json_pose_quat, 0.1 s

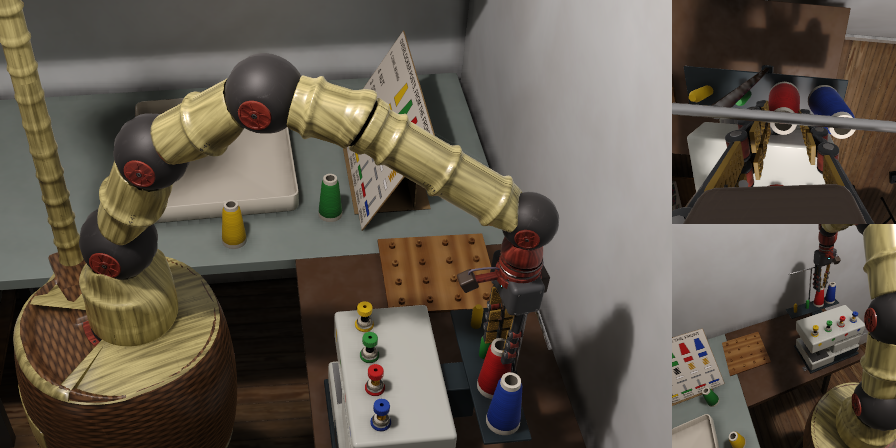R 534 -415 310, 0 2 -100, -24 -97 -2, 35. Base. Camera -168 -1185 1521, 33 65 -69, 89 -46 0
{"arm": {"position": [0.534, -0.415, 0.310], "rotation": [0.012, -0.993, 0.122, 0.001], "gripper": 0.035}, "base": [0.000, 0.000, 0.000]}

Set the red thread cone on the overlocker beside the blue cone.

{"arm": {"position": [0.534, -0.416, 0.310], "rotation": [0.012, -0.992, 0.124, 0.002], "gripper": 0.029}}
